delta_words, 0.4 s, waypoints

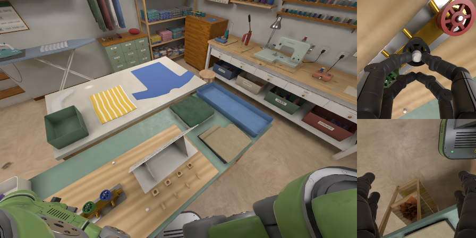R 486 664 47, 0 100 0, -99 0 -10, 126, tips 18 -74 147, 18 74 147, -18 74 147, -18 -74 147. L -490 722 51, 0 100 0, -100 0 8, 12, tips 18 14 147, 18 -14 146, -18 -6 146, -18 5 146. Base. Camera 850, 0 76 65, 100 0 0

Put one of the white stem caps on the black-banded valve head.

R right 0i500500500m500500500r500500500 L right 0 open 7t500504500i500497500m500497500r500503500 B500500500
